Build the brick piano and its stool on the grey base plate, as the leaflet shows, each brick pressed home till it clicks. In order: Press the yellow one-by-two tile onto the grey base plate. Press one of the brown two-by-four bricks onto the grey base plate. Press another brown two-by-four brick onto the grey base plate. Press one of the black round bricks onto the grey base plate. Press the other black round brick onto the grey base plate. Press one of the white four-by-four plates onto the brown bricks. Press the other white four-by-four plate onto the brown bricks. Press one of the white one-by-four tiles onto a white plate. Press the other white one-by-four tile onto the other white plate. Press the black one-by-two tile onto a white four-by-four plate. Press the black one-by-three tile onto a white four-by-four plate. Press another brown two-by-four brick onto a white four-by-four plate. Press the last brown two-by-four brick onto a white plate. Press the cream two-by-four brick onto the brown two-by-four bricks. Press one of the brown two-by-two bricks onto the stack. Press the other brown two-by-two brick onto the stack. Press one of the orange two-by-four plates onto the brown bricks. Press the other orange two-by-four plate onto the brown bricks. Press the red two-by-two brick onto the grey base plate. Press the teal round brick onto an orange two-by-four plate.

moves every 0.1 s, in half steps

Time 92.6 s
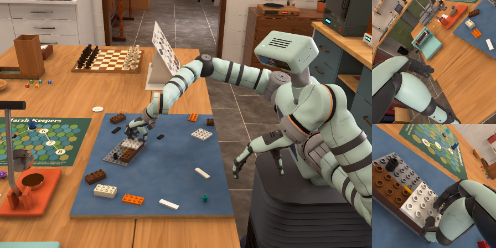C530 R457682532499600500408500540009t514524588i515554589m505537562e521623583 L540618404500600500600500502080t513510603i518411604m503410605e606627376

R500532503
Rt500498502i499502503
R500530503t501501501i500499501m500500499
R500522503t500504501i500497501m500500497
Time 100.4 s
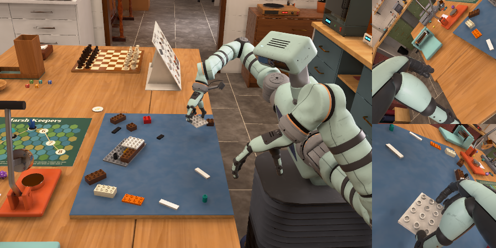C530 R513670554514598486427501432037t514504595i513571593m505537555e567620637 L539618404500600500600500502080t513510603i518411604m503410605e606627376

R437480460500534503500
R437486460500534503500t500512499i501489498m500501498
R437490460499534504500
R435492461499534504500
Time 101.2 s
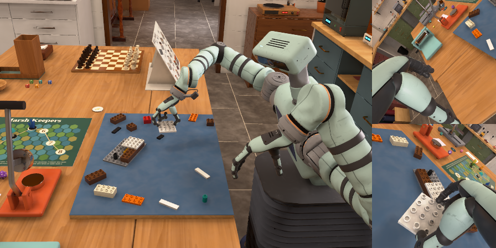C530 R483667535504598480403499478038t514504595i513571593m505538553e540621618 L539618404500600500600500502080t513510603i518411604m503410605e606627376

R437500463497534503500
R437504463496534502500
R435504461496534502500
R435506461496534502500
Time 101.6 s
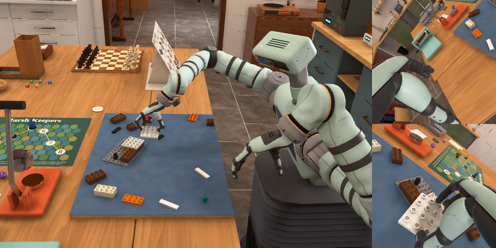C530 R468668526499597477400499503038t514504595i513571593m505538553e529621604 L539618404500600500600500502080t513510603i518411604m503410605e606627376

R437508463496534502500
R437510463493534502500
R437514463493534502500e471512418
R441524467494532500500
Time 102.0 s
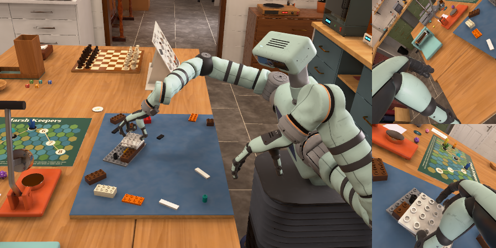C530 R453671518493596474404501529038t514504595i513571593m505538553e522623587 L539618404500600500600500502080t513510603i518411604m503410605e606627376

R452530470494526500500
R472534483496516502500
R491534498
R502520504
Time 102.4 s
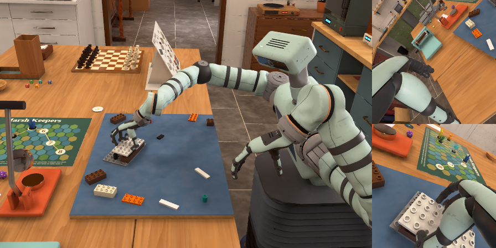C530 R448678514490596472407502538038t514504595i513571593m505538553e519628578 L539618404500600500600500502080t513510603i518411604m503410605e606627376

R503504503
hold
hold
R500504506496496499500
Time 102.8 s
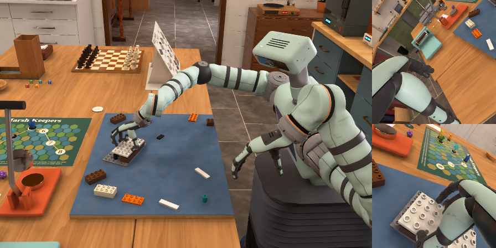C530 R448678514490595472407502537038t514504595i513571593m505538553e519628578 L539618404500600500600500502080t513510603i518411604m503410605e606627376

R498510511491492498500
R499508510
R503502505497498500500
hold
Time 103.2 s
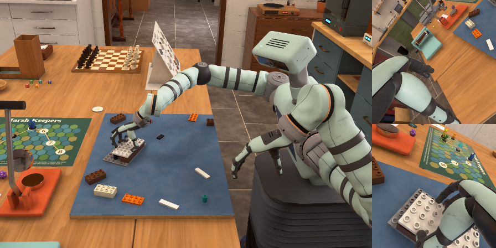C530 R447680515492594468406504534038t514504595i513571593m505538553e519630581 L539618404500600500600500502080t513510603i518411604m503410605e606627376

R503498503
R503500503
R503502503
R501502501
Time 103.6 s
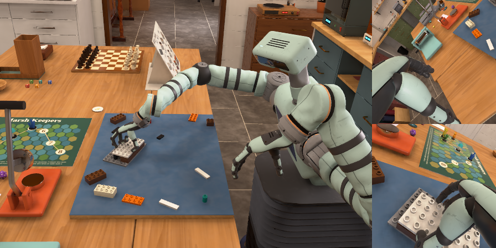C530 R447681516492594468406504534038t514504595i513571593m505538553e520631581 L539618404500600500600500502080t513510603i518411604m503410605e606627376

R501502501
R503504500
R503506500
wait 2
R501502501t500506500i500495499
R501500501t499500500i500499500
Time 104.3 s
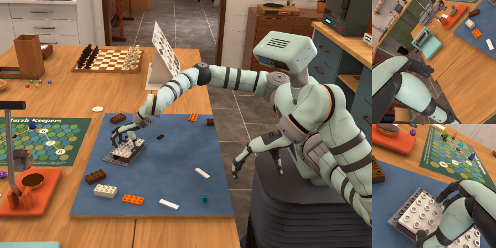C530 R447681516492594468406504534038t514504595i513571593m505538553e519631581 L539618404500600500600500502080t513510603i518411604m503410605e606627376

R501498501t500499501i500501501
Rt500499502i500502503
R503490500t499498504i500503504
R503484500t498497505i500503505
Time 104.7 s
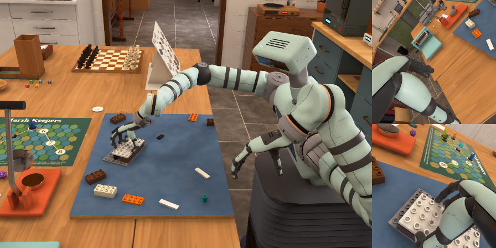C530 R447680515492594468406504534041t513502598i513574597m505538553e519631581 L539618404500600500600500502080t513510603i518411604m503410605e606627376

R503478503t500495507i500504508m500499503
R503474503t500498504i500503506m500499506
Ri500504504m500499506
R501492501t499500500m500500505
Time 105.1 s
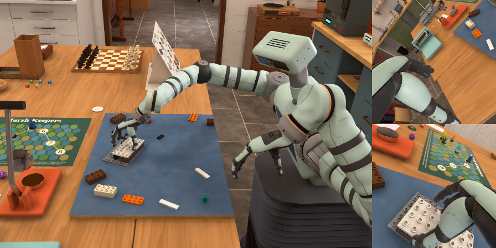C530 R447677515492594468406504534046t513500603i513579604m505537559e520629581 L539618404500600500600500502080t513510603i518411604m503410605e606627376

Rt500499500i500502500m500500504
Rt500499500
Rt500501498i500498496
R506498500507500498500t500506493i500492490
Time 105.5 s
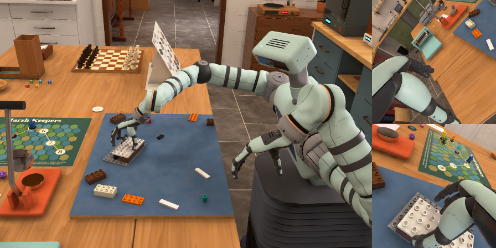C530 R447677515492595469406504534045t513500602i513578602m505537562e520629581 L539618404500600500600500502080t513510603i518411604m503410605e606627376

R505500497514500496500t500512488i500489488
R504502496515500498500t500511489i500489491
R505502494515500498500t501510493i501490496
R505500497515500495500t501509498i501490500
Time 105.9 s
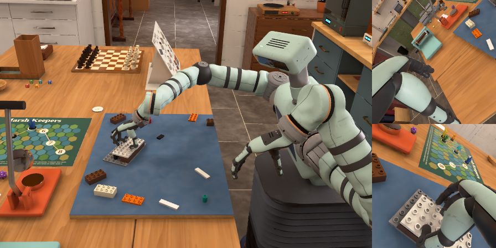C530 R448678514495598480406502534024t513513591i513563591m505537562e519628575 L539618404500600500600500502080t513510603i518411604m503410605e606627376

R505500497515500495500t501509500i500497500
R507500495515500498500t500504499i501496499m500500499
R505500497515502498500t499497500i500498500m500500501
R504500496515500498500t500499500i501496500m500500501
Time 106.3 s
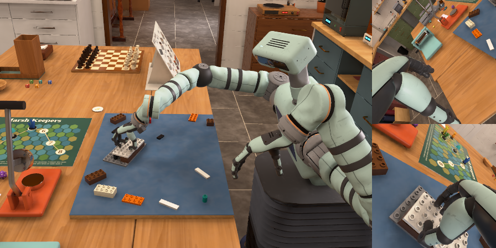C530 R449678514498600491406501535017t514518590i514559591m505537562e519627569 L539618404500600500600500502080t513510603i518411604m503410605e606627376

R504500496515500498500t500501500
R504500498513500498500t501504500i500498500
R504502501507500498500t501505500
R503502503503500500500t501505498i501495498m500500499
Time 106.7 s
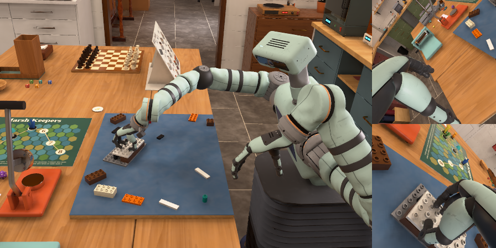C530 R449679513500600500406500535013t514521591i514556591m505537563e519628564 L539618404500600500600500502080t513510603i518411604m503410605e606627376

R502502504t501510496i502489495m500500497
R503502503t500499500i500499500m500500499
R503504503t500498501i499504502m500500501
R501506501
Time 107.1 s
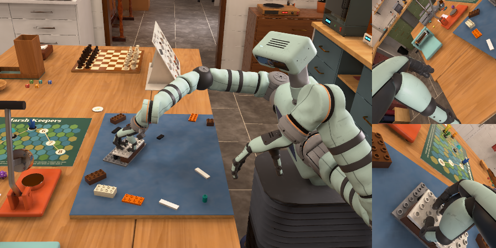C530 R449681513500600500406499535009t514523590i515553590m505537562e519628564 L539618404500600500600500502080t513510603i518411604m503410605e606627376

R501508501t500499501
R503510503i500503501
R503514503i499503502
R501518501t500498502i499503502
